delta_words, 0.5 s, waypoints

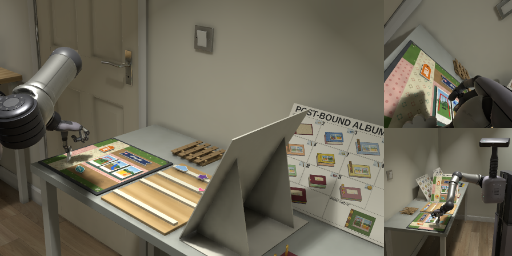R -363 647 1517, 21 97 10, 88 -24 41, 34, tips 13 3 105, 14 63 91, 5 37 61, -8 34 53. Base. Camera 1509, 1 35 94, 100 -3 0

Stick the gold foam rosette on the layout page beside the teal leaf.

R right 1 down 4 tipaway 1 tipright 2 close 8t500507494i501495499m500500498r500500500 B500500500
